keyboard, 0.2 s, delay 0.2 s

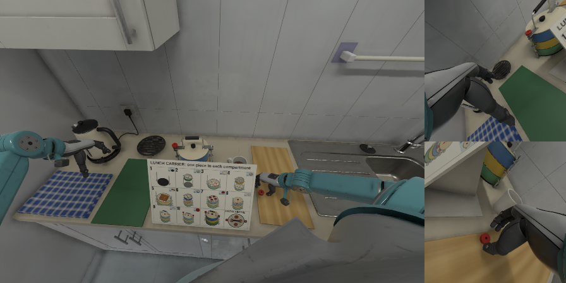R 242 667 350, 0 100 0, -62 0 78, 42, tips 15 18 125, 24 75 126, 6 75 126. L -442 460 354, 0 100 0, -16 0 -99, 96, tips 15 11 123, 23 -106 124, 6 -100 126. Base. Head -26 45. Camera 722, 0 70 71, 100 0 0

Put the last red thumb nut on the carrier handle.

R> f9
